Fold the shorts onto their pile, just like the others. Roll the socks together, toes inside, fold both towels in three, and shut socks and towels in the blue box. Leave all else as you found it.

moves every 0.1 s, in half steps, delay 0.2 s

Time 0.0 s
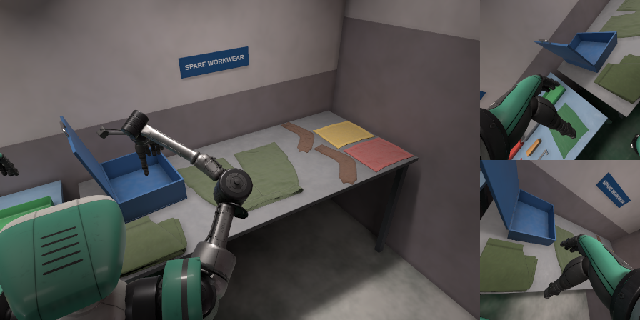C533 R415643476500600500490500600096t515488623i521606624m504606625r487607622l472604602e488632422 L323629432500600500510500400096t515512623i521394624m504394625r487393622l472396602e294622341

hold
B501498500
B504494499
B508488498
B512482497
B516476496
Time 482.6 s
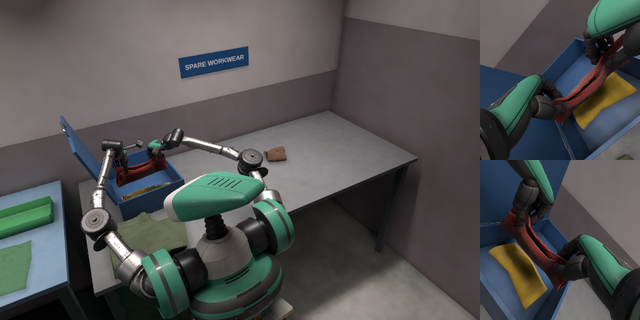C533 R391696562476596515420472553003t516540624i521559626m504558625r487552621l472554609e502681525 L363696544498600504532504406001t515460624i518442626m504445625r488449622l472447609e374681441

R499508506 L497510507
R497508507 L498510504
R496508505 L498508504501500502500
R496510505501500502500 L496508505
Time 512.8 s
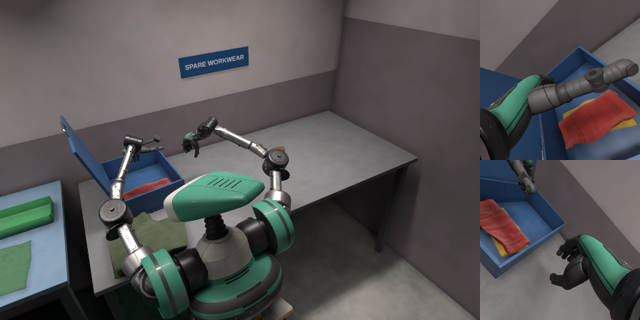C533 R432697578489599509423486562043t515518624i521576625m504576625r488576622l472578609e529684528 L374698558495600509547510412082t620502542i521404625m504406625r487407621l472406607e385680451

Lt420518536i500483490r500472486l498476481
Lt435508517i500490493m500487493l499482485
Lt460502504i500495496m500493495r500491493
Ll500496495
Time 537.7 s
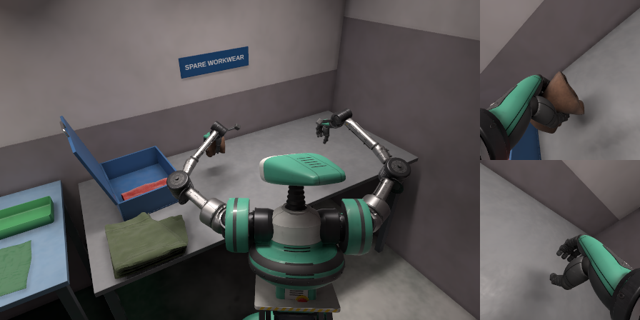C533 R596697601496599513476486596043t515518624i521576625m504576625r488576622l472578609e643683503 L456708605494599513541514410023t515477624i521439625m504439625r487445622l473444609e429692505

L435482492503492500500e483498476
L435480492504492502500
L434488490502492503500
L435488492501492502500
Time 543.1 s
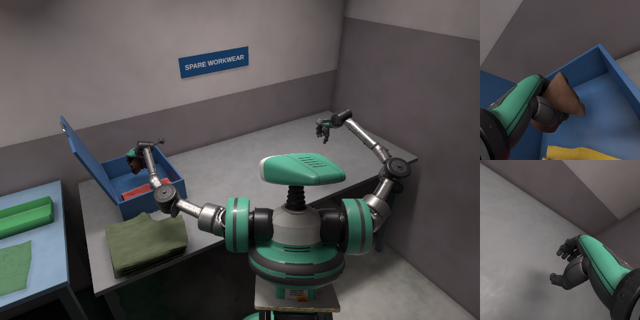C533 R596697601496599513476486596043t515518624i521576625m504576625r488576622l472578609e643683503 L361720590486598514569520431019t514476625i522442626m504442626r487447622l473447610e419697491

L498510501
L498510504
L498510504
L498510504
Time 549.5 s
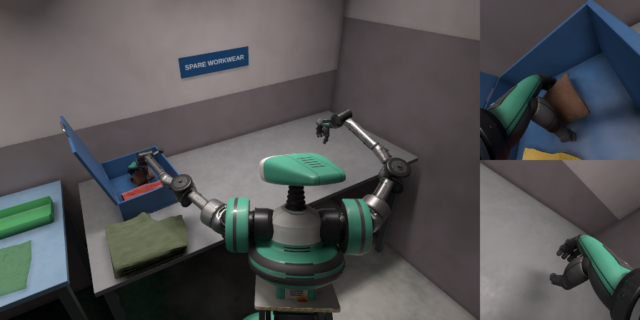C533 R596698601497599513476486596043t515518624i521576625m504576625r488576622l472578609e643683503 L359742593496600503572505431096t515517620i521389621m504388622r487388619l472391599e432699510

hold
hold
hold
hold
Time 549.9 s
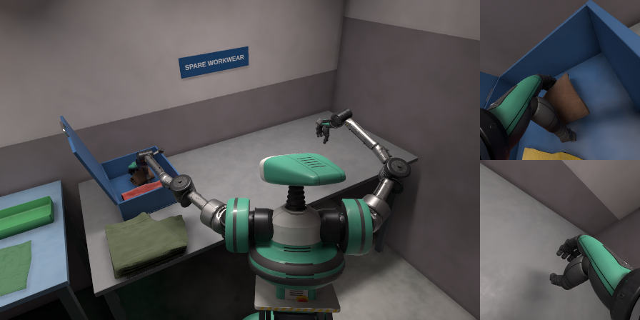C533 R596697601496599513476486596043t515518624i521576625m504576625r488576622l472578609e643683503 L359741593496600503572505431096t515517620i521389621m504388622r487388619l472391599e432699509

L500498500t500505497i500494496m500495496r500495496l500496497
L500496500503500500500t500507496i500493496m500493496r500493495l500494495
L498492501505500504500t499506496i500494496l500496496
L496492498505500504500l500497497
L497490500505500504500t500501499
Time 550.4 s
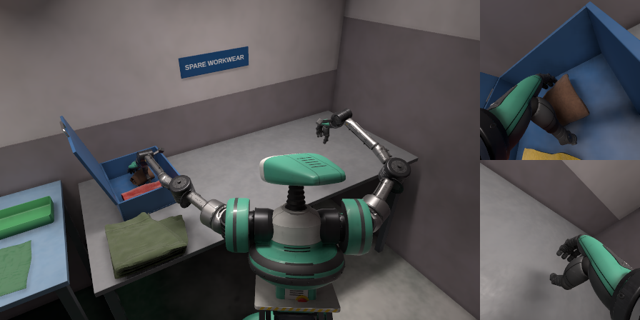C533 R596697601496599513476486596043t515518624i521576625m504576625r488576622l472578609e643683503 L359741593494600505572508431096t514523616i521383617m504382619r487381614l472388597e429700506

L500488500505500504500t501501500
L500486500506500505500
L500484500506502505500
L500484500505502507500
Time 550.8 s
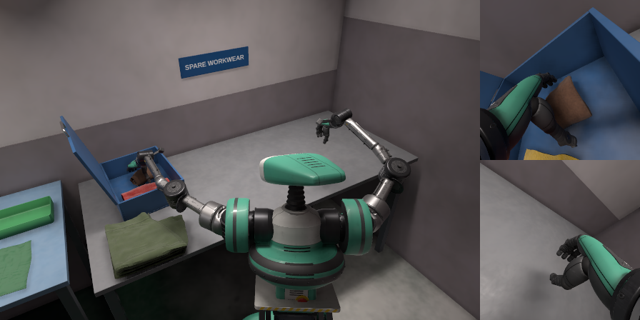C533 R596698601496599513476486596043t515518624i521576625m504576625r488576622l472578609e643683503 L359739594492599508572512432096t515524616i521382617m504382618r487381614l473388597e425701501

L501482502503500505500
L501480502505500504500
L500478500506500505500
L500478500506500505500
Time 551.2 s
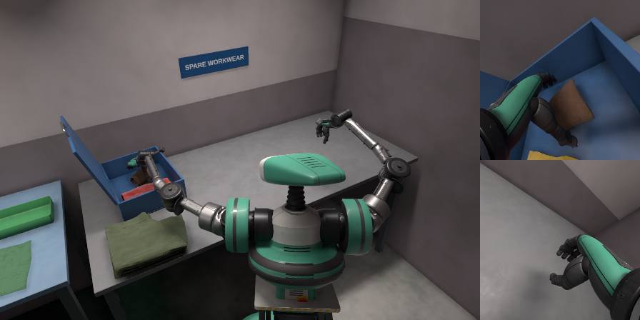C533 R596697601496599513476486596043t515518624i521576625m504576625r488576622l472578609e643683503 L359735594488599511571517432096t515524616i521382617m504382618r487381614l473388596e423700498

L499480498503498505500
L500480500504498502500
L499480498501496502500
L502478499501496502500
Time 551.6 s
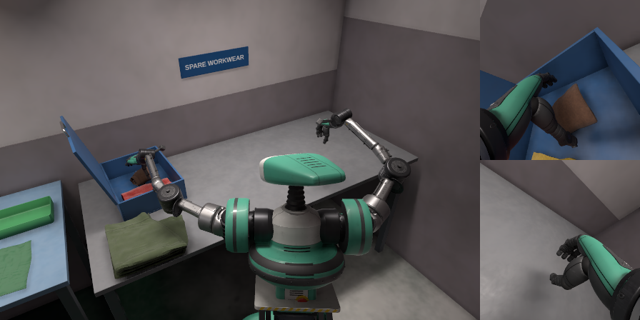C533 R596697601496599513476486596043t515518624i521576625m504576625r488576622l472578609e643683503 L358731594485598515571521433096t515524616i521382617m504382618r487381614l473388596e421700495

L502478499501496502500
L499478498501496502500
L499478498501496502500
L499480498501496502500
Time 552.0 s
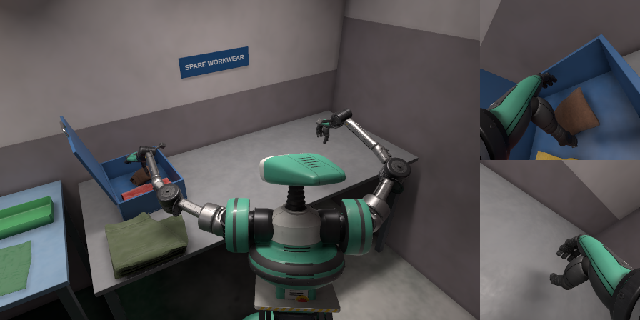C533 R596697601496599513476486596043t515518624i521576625m504576625r488576622l472578609e643683503 L358727594483597515573522435096t515524616i521382617m504382618r487381614l473388596e421699495

L500482497501496502500
L500484497501496502500
L500488497
L500492500
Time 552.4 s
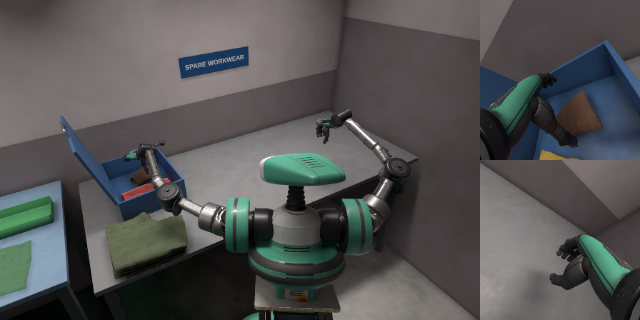C533 R596697601497599513476486596043t515518624i521576625m504576625r488576622l472578609e643683503 L358723594482597515574524438096t515524616i521382617m504382618r487381614l473388596e421698495

hold
hold
hold
L502498496502496499500t500499501i500502502m500504502r500502502l499507506
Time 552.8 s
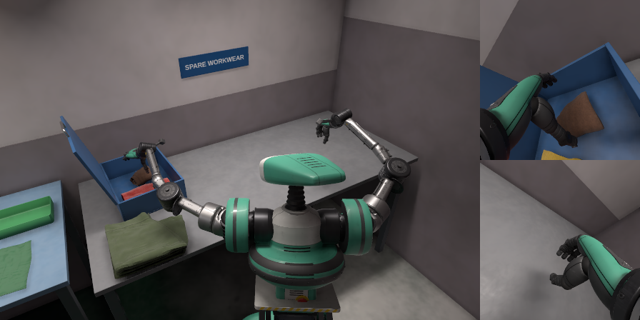C533 R596697601496599513476486596043t515518624i521576625m504576625r488576622l472578609e643683503 L358722594482597515574524438096t515524616i521382617m504382618r487381614l473388596e421698495

L503496493500492497500t500491505i500508505m500509505r500508505l500513509
L502494489499488498500t500488506i500512507m500513506r500512507l500514509
L503492488498484497500t500489505i500513506m500512504r500512505
L505490487498482497500t500494503i500512504m500511502r500512503l500509504
L507490485498480497500t500494503i500510502m500510501r500510501l500510503e501486502
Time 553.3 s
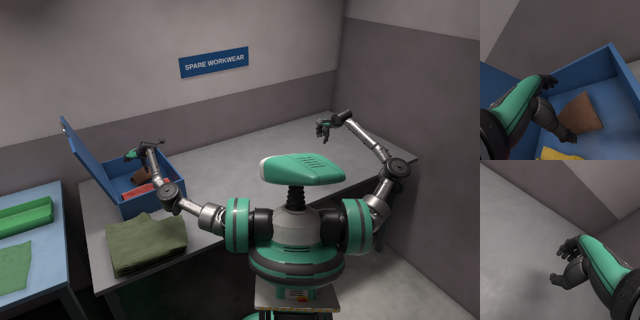C533 R596697601497599513476486596043t515518624i521576625m504576625r488576622l472578609e643683503 L359722592482597514578523442096t515515621i521391623m504392624r487390620l472402606e421698495

L506492484498480497500t500492502i500509501m500512501r500512500l500512502e501486504
L504492482497480495500t500490501i500511500m500512500r500512500l500506500
L504494485497480495500t500488500i500511500m500512500r500512500l500503500
L504496485497478495500i500511500m500512500r500512500l500501500
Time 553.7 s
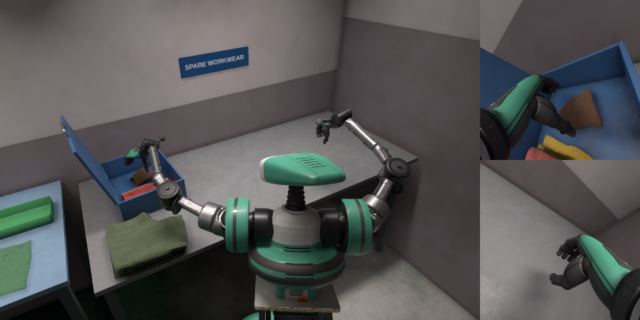C533 R596697601496599513476486596043t515518624i521576625m504576625r488576622l472578609e643683503 L360720589483598510586520454086t515507624i521405626m504407626r487406621l473416610e422695495

L505498487498478497500t500493499i500505500m500505500r500505500
L506498484499480496500t500490500i500504500m500504500r500505500
L506500484499480496500t500498500i500500499m500501500
L504500485498480494500t500492500i500505500m500504500
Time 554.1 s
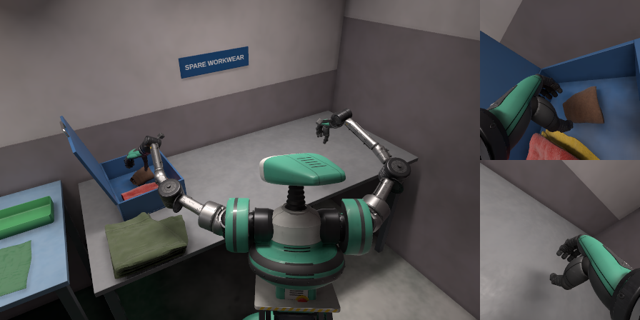C533 R596698601497599513476486596043t515518624i521576625m504576625r488576622l472578609e643683503 L361720586485599506593516468060t515493624i521417626m504419625r488418622l473418609e423695497

L505500487498480494500t500498500i500502500m500501500
L504500485498480494500t500495500i500502500
L504502485499478496500t500491499i500505499m500502499
L504502485499478496500t500498500i500501500m500499500
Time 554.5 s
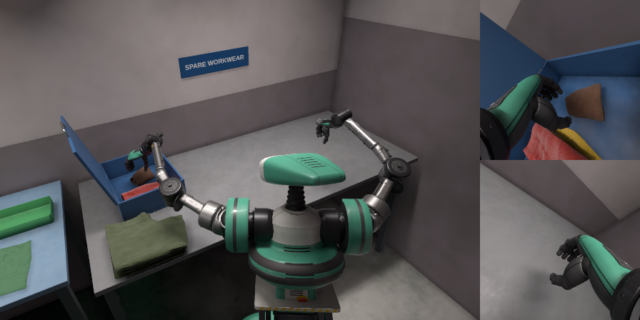C533 R596698601497599513476486596043t515518624i521576625m504576625r488576622l472578609e643683503 L362720582489599503598512482052t515488624i521420625m504421625r488420622l473418609e424694499

L504504485499480496500m500499500
L502504486498480494500
L503504488499482496500i500499500
L505504489499482496500
